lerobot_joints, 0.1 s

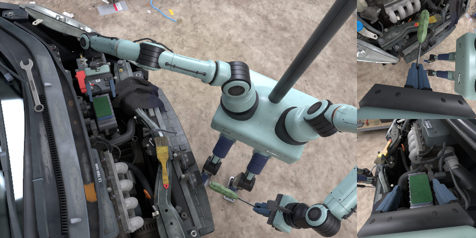R joints 64 53 -41 53 71 105 29, 175 -639 855, 58 51 -64, 71 -70 8, 82. L joints -11 16 -4 103 13 60 89, 360 71 1003, -8 -50 -86, -100 3 8, 5. Torso joints 321. Camera 687 -155 1982, -45 -13 -89, -43 90 9
{"right_j1.pos": 63.9, "right_j2.pos": 53.3, "right_j3.pos": -41.5, "right_j4.pos": 53.2, "right_j5.pos": 71.2, "right_j6.pos": 104.6, "right_j7.pos": 29.4, "right_grip.pos": 88, "left_j1.pos": -11.1, "left_j2.pos": 16.2, "left_j3.pos": -3.5, "left_j4.pos": 103.1, "left_j5.pos": 12.9, "left_j6.pos": 59.5, "left_j7.pos": 89.3, "left_grip.pos": 5, "t1.pos": 321.2}

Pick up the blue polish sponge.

{"right_j1.pos": 63.9, "right_j2.pos": 53.3, "right_j3.pos": -41.5, "right_j4.pos": 53.1, "right_j5.pos": 71.2, "right_j6.pos": 104.7, "right_j7.pos": 29.4, "right_grip.pos": 88, "left_j1.pos": -10.9, "left_j2.pos": 16.2, "left_j3.pos": -3.5, "left_j4.pos": 103.0, "left_j5.pos": 13.2, "left_j6.pos": 59.6, "left_j7.pos": 89.1, "left_grip.pos": 0, "t1.pos": 321.3}
